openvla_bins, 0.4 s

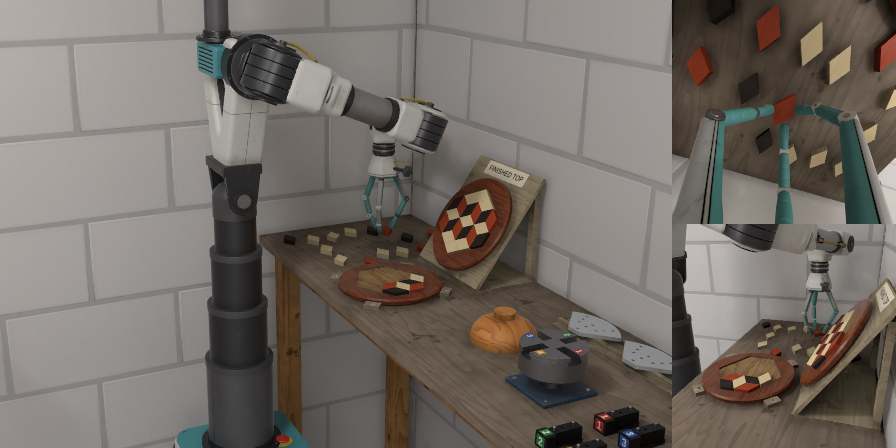R 126 9 2457, 0 95 31, -96 9 -28, 30, tips 0 -23 199, 19 13 199, -16 9 198. Base. Camera 1596, 0 -95 -30

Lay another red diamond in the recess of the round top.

130 144 64 127 174 143 22 128 128 128 128 128 128 128 128 128 128 128 128
